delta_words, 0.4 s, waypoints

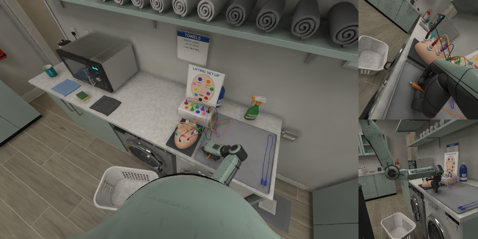R 195 910 398, 3 100 9, -74 -4 67, 8, tips 22 37 128, 24 75 130, 8 53 81, -13 50 72. Base. Camera 912, 0 80 61, 100 0 0

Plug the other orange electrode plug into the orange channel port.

R up 6 cw 1 open 1t500501500i500502501m500500500r500500500 B500500500
